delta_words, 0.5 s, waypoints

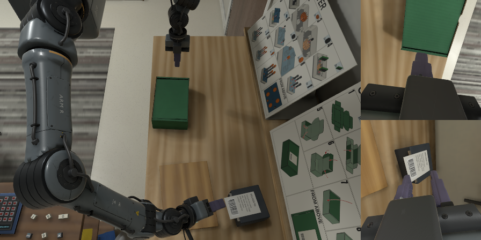R 129 887 198, 75 56 35, 56 -82 12, 36. L -2 848 783, -1 99 -17, -100 0 4, 0. Base. Camera 1831, 1 86 51, 100 -1 0

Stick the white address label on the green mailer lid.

R right 4 down 47 away 1 tipaway 1 tipright 2 L down 42 B500500500
